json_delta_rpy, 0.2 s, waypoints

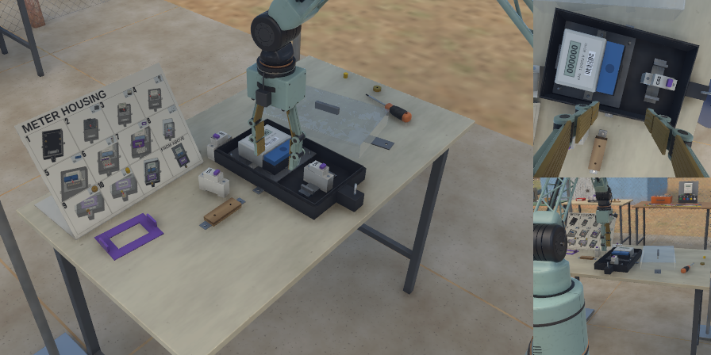R 842 80 119, -2 -1 -100, -100 -10 2, 96. Camera 82 963 966, 52 -58 -62, -74 -67 0

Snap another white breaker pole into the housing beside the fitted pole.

{"arm": {"position": {"x": 81.5, "y": 82.3, "z": -7.4}, "rotation": {"roll": 0.3, "pitch": -0.7, "yaw": 5.9}, "grip": 0.56}}
